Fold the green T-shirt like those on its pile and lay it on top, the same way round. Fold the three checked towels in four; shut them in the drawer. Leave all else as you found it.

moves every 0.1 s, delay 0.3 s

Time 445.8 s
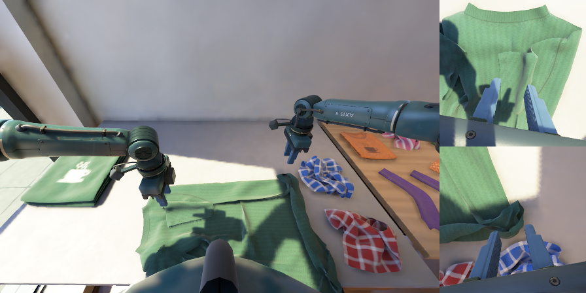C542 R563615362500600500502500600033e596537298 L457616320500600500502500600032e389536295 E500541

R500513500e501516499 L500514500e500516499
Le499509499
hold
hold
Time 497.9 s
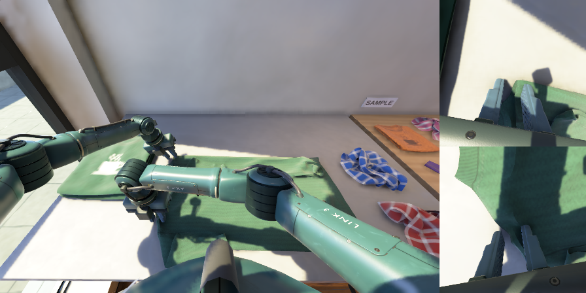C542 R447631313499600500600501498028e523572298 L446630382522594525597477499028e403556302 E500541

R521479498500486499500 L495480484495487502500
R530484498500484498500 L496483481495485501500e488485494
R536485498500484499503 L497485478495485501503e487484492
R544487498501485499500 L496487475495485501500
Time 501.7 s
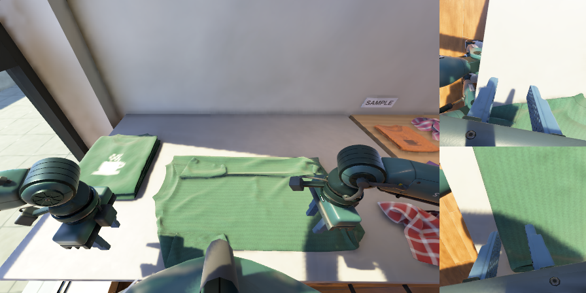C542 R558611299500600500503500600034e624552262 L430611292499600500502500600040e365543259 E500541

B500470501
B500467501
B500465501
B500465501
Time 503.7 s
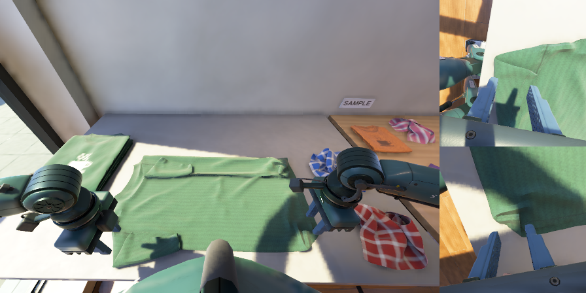C542 R559614300500600499503501600034e624552262 L431614290499600500502500600040e365543259 E500541

R503523500 L501526494
R502521500 L501524497
R500516501 L501519499
R500511501 L500513499
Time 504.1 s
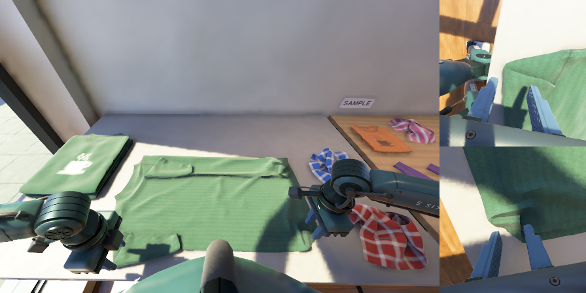C542 R562624299500600495503505600031e624555261 L432626285500600500502500600040e365547259 E500541

R500506500 L500506500
L500502500
hold
hold
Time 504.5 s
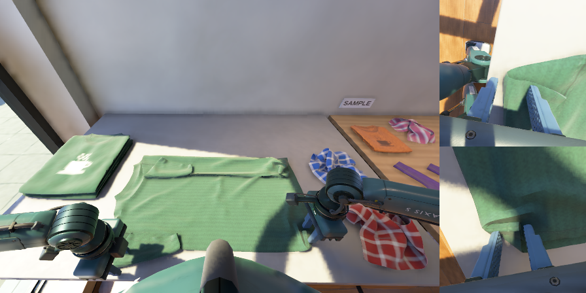C542 R562630300500600495503505600031e623557262 L432633284500600500502500600040e366550261 E500541

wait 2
R500501500
R500503500
R500504500
R500504500
R500504500
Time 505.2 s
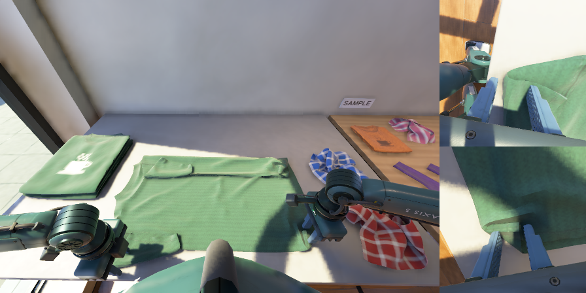C542 R562631300500600495503505600031e623558262 L432633284500600500502500600040e366550261 E500541

R500504500
R500504501
R500504501
hold
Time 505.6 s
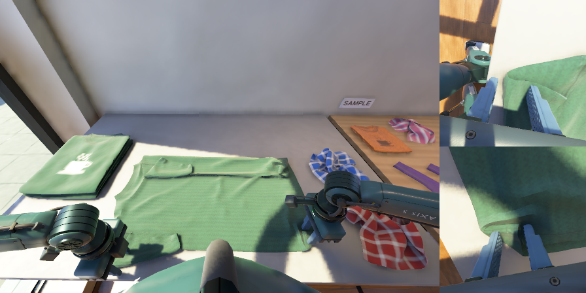C542 R562633300500600495503505600031e623558262 L432633284500600500502500600040e366550261 E500541

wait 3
R500500500500500500490
R500500500500500500490
R500500500499500500490
R500500500499500500490
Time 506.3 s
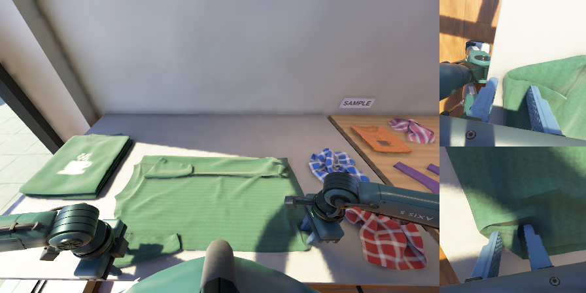C542 R562634300500600495503505600031e623559262 L432633284500600500502500600040e366550261 E500541

hold
hold
hold
hold
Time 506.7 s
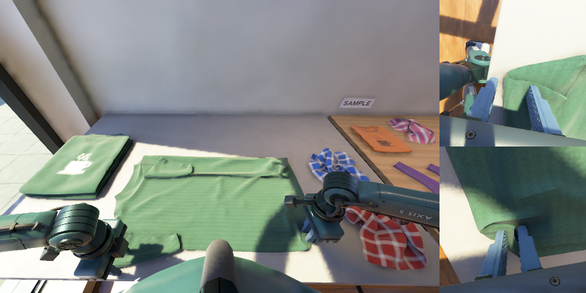C542 R562634300500600494503506600011e623559262 L432633284500600500502500600040e366550261 E500541

R500500500500500500494
R500500499500500500494
hold
R500501500
hold
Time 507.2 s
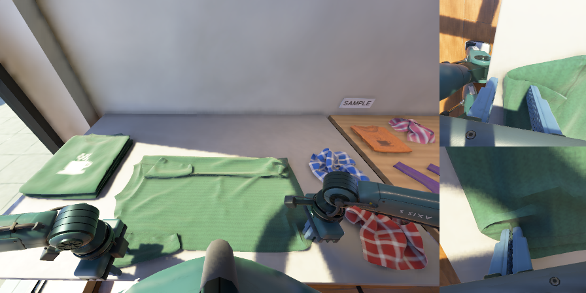C542 R562634300500600494503506600003e623559262 L432633284500600500502500600040e366550261 E500541

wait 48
L500501500
L500502500
L500503500
L500503500
L500503500
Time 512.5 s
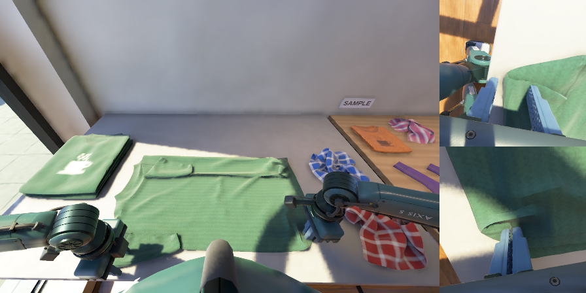C542 R562634300500600494503506600003e623559262 L432633284500600500502500600040e366550261 E500541

L500502500500500500490
hold
hold
hold
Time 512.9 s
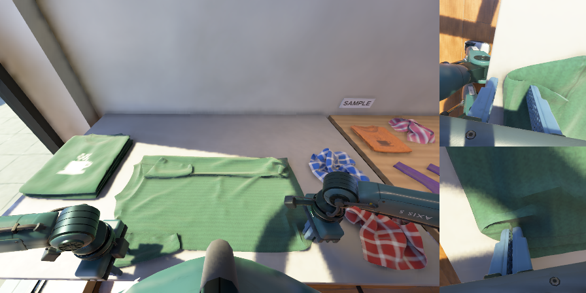C542 R562634300500600494503506600003e623559262 L432634284500600500502500600040e366550262 E500541

hold
hold
hold
hold
L499503499
hold
L499502499
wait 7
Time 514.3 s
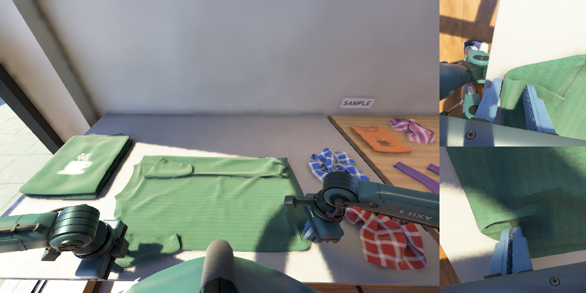C542 R562634300500600494503506600003e623559262 L432634285500600501502499600030e366550261 E500541

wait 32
L500503499499500500490
hold
L499502498
L499502498499500500497
hold
hold
L499502498499500501491
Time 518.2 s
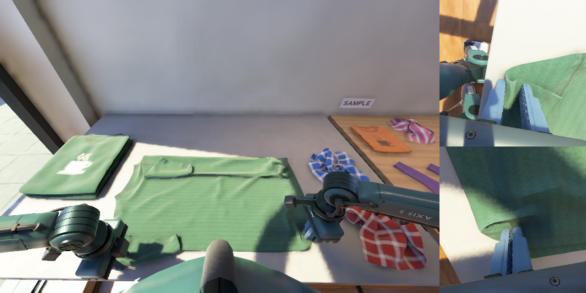C542 R562634300500600494503506600003e623559262 L432634285500600501502499600018e366550261 E500541

hold
L500503499
hold
L500502499499500500495
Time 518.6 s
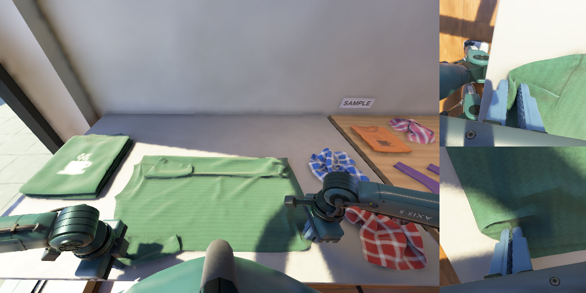C542 R562634300500600494503506600003e623559262 L432634284500600501502499600009e366550261 E500541

L500502499499500500495
hold
L499502499
hold
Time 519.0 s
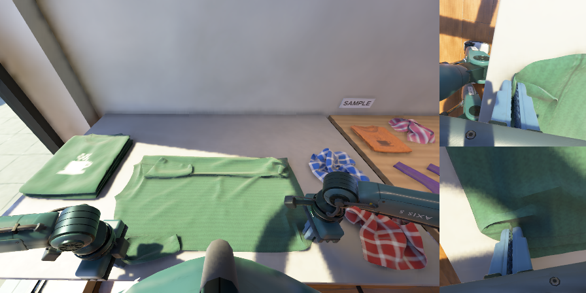C542 R562634300500600494503506600003e623559262 L432634284500600500503500600004e366550262 E500541

L499502499500500500490
hold
hold
L499503499
hold
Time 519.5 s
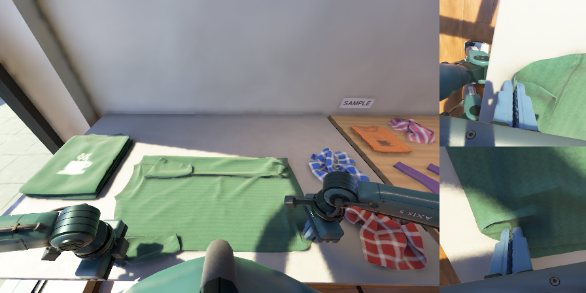C542 R562634300500600494503506600003e623559262 L432634284500600501503499600003e366550262 E500541

L499502499
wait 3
R501495500501503500500 L499497500
R503490499501506500500 L499491500500500500500
R505485499500511499500 L500484501502500500500
R506482499500514499500 L500480503
R506482501500515501500 L500478506
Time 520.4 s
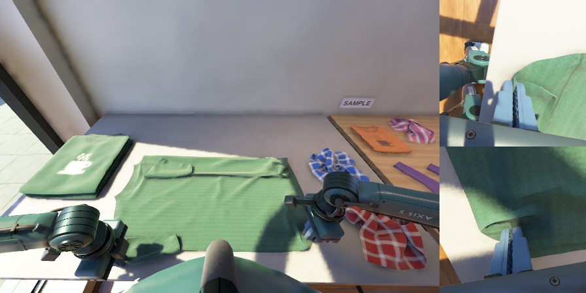C542 R562633300500600495504505600003e623558262 L432633284500600500503500600003e366550261 E500541

R506484503500515502500 L500479509499499499500
R506487505499515503500 L501481514
R506488507499515503500 L500482518499500500500
R506490509499515503500 L500484521499500500500
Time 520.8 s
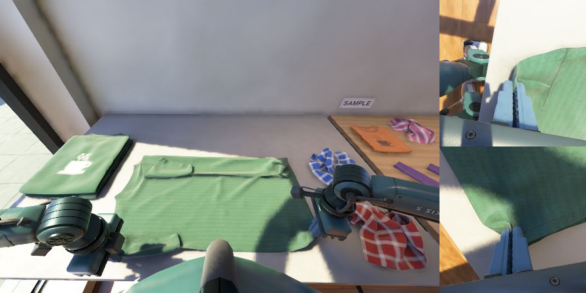C542 R564626300499600495522505597003e625555259 L432625286500600502503498600003e365548259 E500541

R505491510499515503500 L500486522498500500500
R504493510498515503500 L500490521497500500500
R503494511498515503500 L500491521496500500500
R503496512497514503500 L500493522495500500500
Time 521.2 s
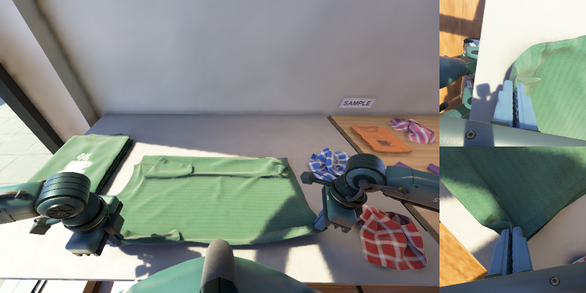C542 R567620303493600495545508589003e627552255 L432617294500600500502500600003e366545262 E500541

R503496513497514503500 L500493523494500500500
R502496515497515503500 L501494524494500500500e509494521
R501497516497515503500e497499508 L501494524494500500500
R502498517497514503500 L500495524494500500500
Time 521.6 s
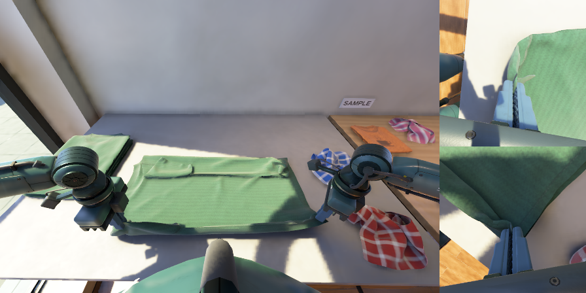C542 R568618307488599494561512579003e627552256 L432614302500600495502505600003e368545268 E500541

R502498517497514503500 L500497524494500500500
R501500516496514503500 L500501524494500500500
R501501517495514503500 L501502525494500500500
R501503517494514503500 L500504525494500500500
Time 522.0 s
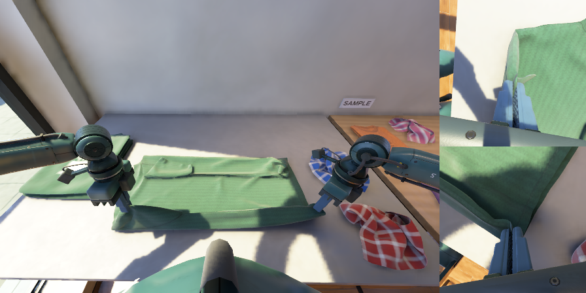C542 R569617314481598492577520561003e625552259 L433612313500599484502516599003e374543278 E500541

R501504517494514504500 L500506525494500500500
R501506517494514504500 L500509525494500500500
R501507517495514504500 L501510526494499500500
R500508516495513503500 L500511525494500500500
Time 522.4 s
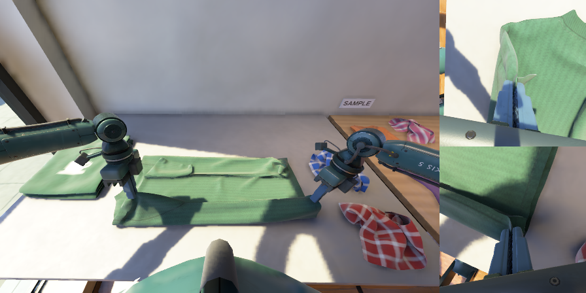C542 R570617321474596489586528542003e623554264 L433613323499597475503525597003e381544287 E500541

R500508516494513503500 L500511525494500500500
R500510517494512503500 L499514524495500500500
R501511516494511503500 L500516523495500500500
R501511515494510503500 L500517520496500500500
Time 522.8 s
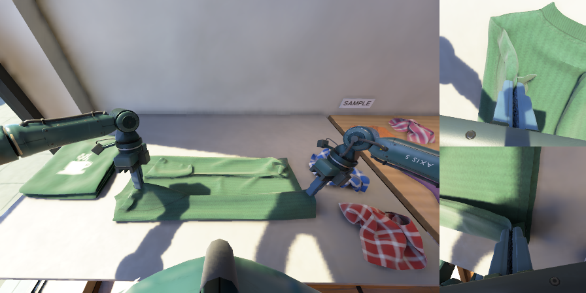C542 R570620328467593487591535522003e620557268 L433617334499594466502534594003e390548296 E500541

R500510513495508502500 L500516518497500500500
R500509509497506502500 L499513513498500500500
R500507506498505501500 L500510509498500501500
hold
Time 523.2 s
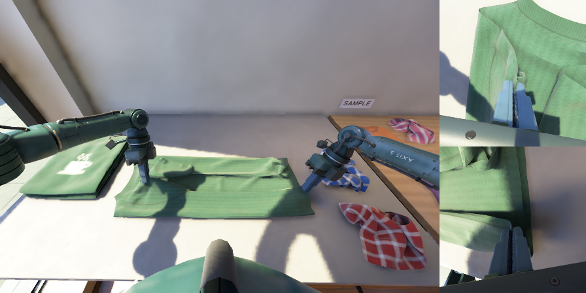C542 R570624334461591485591541506003e617560272 L433622343500592460502540591003e399552301 E500541

R500501501 L500502501500500500500
hold
hold
hold
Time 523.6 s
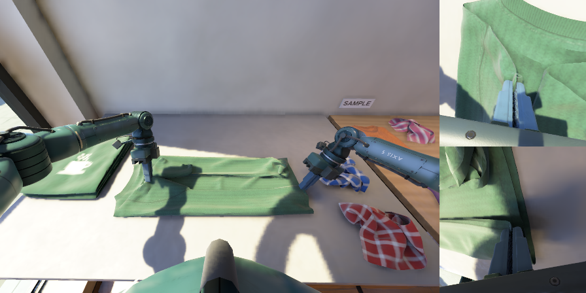C542 R570627337458589484591542498003e615561275 L434627347499590457502543590003e405555304 E500541

hold
R500500501499500500500 L500500504
R500501503 L501500508501500500500
R500502504 L501500512502500500500
R500503504 L501500514504500501500
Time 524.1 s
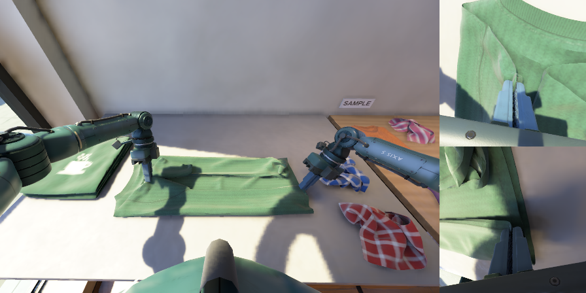C542 R570627337458589484591542498003e615561275 L433627347499590457502543590003e405555304 E500541

R500504505 L501501516505500501500
R499504505499500500500 L501501516505500500500
R499504505 L500503515505500500500
R499504504 L499504513505500500500
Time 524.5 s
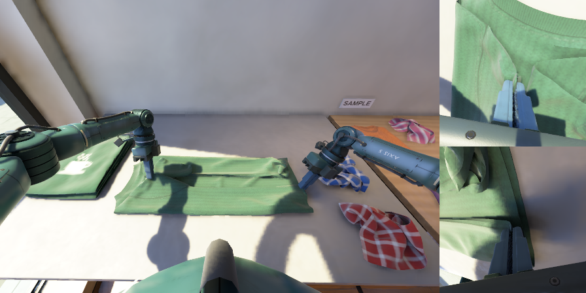C542 R570628339458589484591542498003e614562277 L434627352499592461502539592003e410555306 E500541

R500504503 L500503509504500500500
R500503502 L500502507
L500501504501500500500
hold
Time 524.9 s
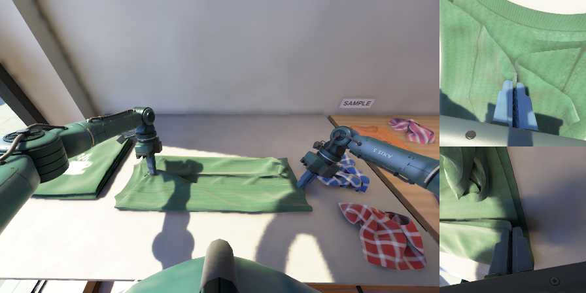C542 R570630341458589483591542498003e612563279 L434628358499594467502533594003e412556307 E500541

L500500500
hold
R500500500500500500517 L500500500500500500516
hold
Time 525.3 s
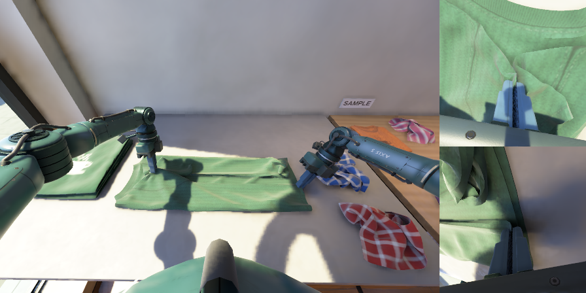C542 R570630341458589483591542498003e612563279 L434628359499595469502531595003e413556307 E500541

hold
hold
hold
hold
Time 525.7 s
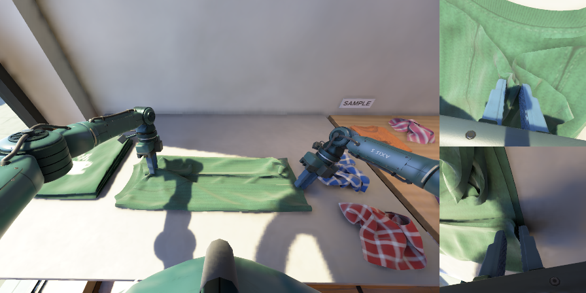C542 R570630341458589483591542498020e612563279 L434628359499595469502531595019e413556307 E500541

hold
R506500500502501498500 L500500505503500500503
R512497500504502495506 L500498510507500500507e494493499
R514485499505502493500 L500485511511500500500e482484496
R511472498506502492505 L502472510512501500500
R506470496505502493500 L504470509511505500500
R501477495503501494500 L507478507508509500503
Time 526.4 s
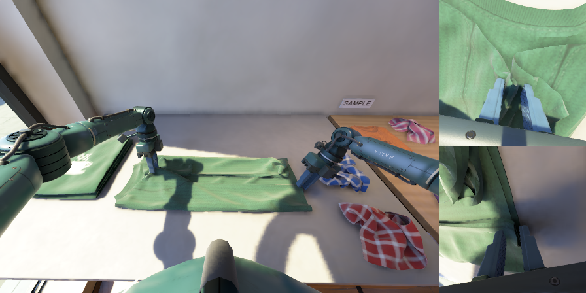C542 R572630341461591486592539497023e613562277 L434628361499596473502527596026e412555307 E500541

R495483496502501496500 L511485506505513499500
R490486497502500497500 L514488505504515499500
R485488496502500497500 L518489505504515500500
R482489496501500497503e499493504 L521490505504515500503
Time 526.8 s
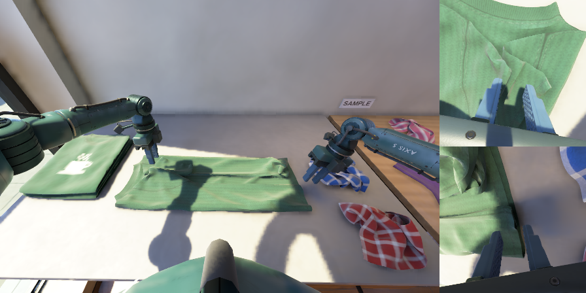C542 R575618339471596493596529497028e618556272 L436617365498599489511511599029e405547305 E500541

R479490496501501497500 L524492505504515499500
R477491496501501497503 L525494504504515499500
R475493495501500497500 L527494504504515500500e511493504
R475494496502500497500 L528494505505515500500
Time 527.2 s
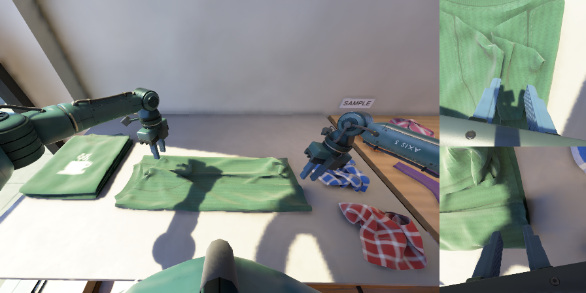C542 R569613338476597496597524498031e618553274 L444612367497600495533506594032e407545306 E500541

R474495496502500497500 L530495505505515499500
R473496496501500496500 L529498504504515499503
R474497497501500496500 L528498504504515500500
R475498497502500497503 L529498504504515500500
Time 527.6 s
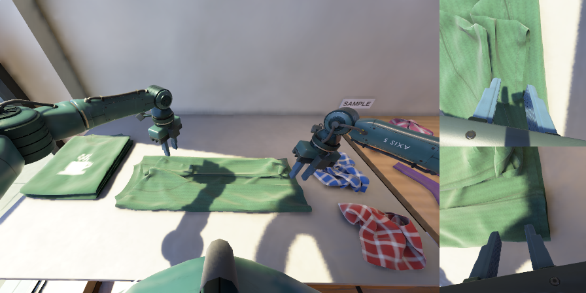C542 R560611336480598498598520497033e616553276 L454611368497600501551500586032e411544308 E500541

R477499497501501497500 L528499504504515500500
R478499496501500497504 L526500504503515500503
R478500496500500498500 L525500503502516501500
R478500497500500498505 L526500503502516502500
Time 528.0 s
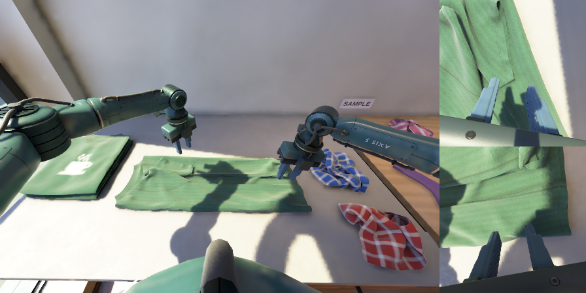C542 R549610335485599500599515497033e612554282 L467610370499600507568495573035e418544310 E500541

R478500497500500497500 L526500503502515502500e523497505
R478500497500500497503 L526501503502515502500
R478501497500499498500 L527501503502515502500
R478501497500499498500 L528501503502515502503
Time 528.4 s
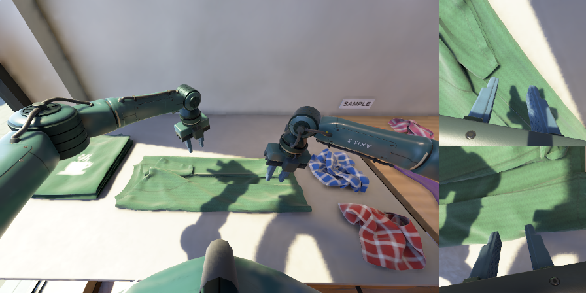C542 R539610334489599501599511497036e606555288 L478610371500599511583494555038e425545312 E500541

R477501496500500497500 L528501503502516502500
R477501496500500497500 L528502503502516502500
R477501497500500497500 L528503503502515502500
R477501498500500497503 L528503502502515502500
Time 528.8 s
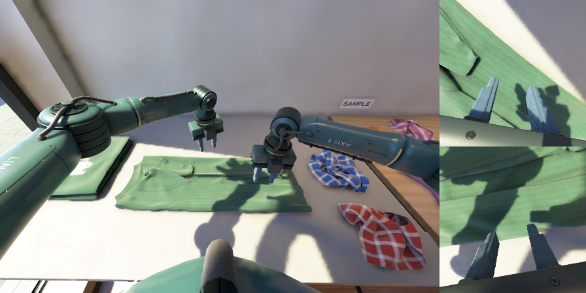C542 R529610332494600500600507498039e597556295 L490610372499599514595496532041e438545313 E500541

R479501498 L526503502502514502500
R482502498500500498500 L523503502502512501503
R487502498 L517503502501509501500
R490501499 L512502501501506501500
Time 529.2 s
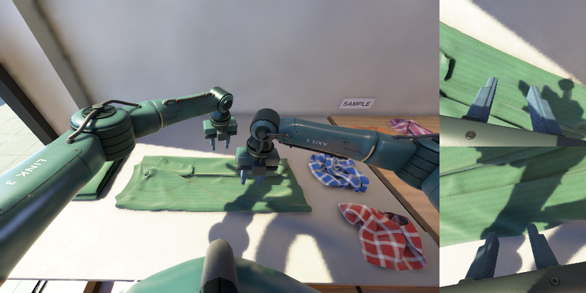C542 R519610331498600500600502498042e589556300 L502611373500599516599499510041e450547312 E500541

R495500500 L506501501
R498500500 L502501500500501500500
L500501500
hold
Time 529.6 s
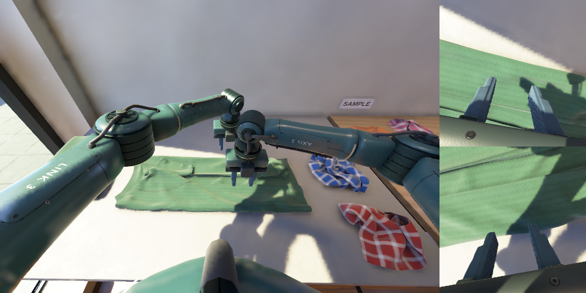C542 R514611331500600500600500498042e585557302 L508612373500598517600500499044e456548311 E500541

hold
hold
B498498500
B493492500
B487485500
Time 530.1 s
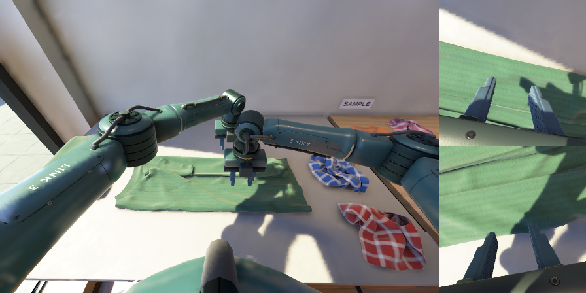C542 R514611331500600500600501498042e585557302 L509612373500599517600500498044e457548310 E500541

B484481500
B487485500
hold
B500496499
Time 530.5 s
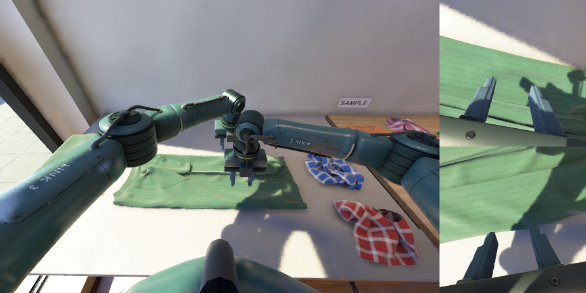C542 R514611331499600500600501498042e585557302 L509612374500598517600500498044e457548311 E500541

B501492499
B501485499
R502500499500500500500 B500479500
R500500500 B500474499
